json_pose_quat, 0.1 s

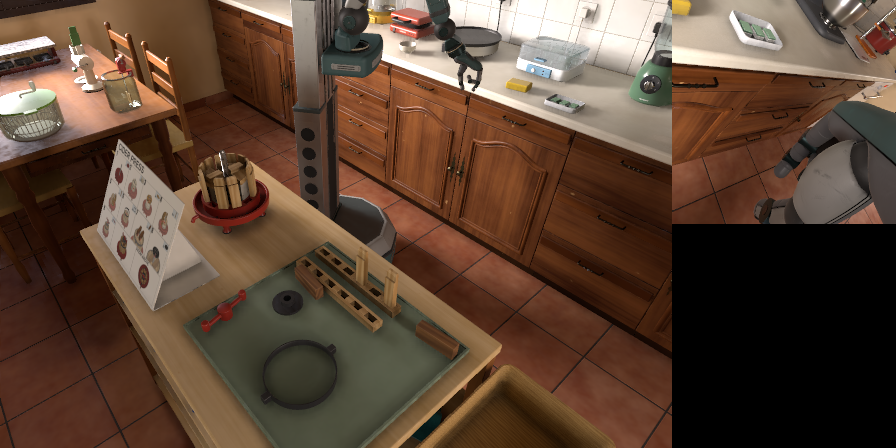R 511 -4 1009, -1 0 -100, 100 -4 -1, 14, tips 15 27 124, 15 67 126, 6 44 75. Base. Camera 497 -1756 1715, -22 74 -63, 96 27 -2
{"arm": {"position": [0.511, -0.004, 1.009], "rotation": [0.002, -0.722, -0.692, 0.002], "gripper": 0.014, "thumb": [0.015, 0.027, 0.124], "index": [0.015, 0.067, 0.126], "middle": [0.006, 0.044, 0.075]}, "base": [0.000, 0.000, 0.000]}

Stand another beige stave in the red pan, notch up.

{"arm": {"position": [0.510, -0.004, 1.010], "rotation": [0.001, -0.723, -0.691, 0.002], "index": [0.015, 0.068, 0.125]}, "base": [0.007, 0.000, 0.005]}
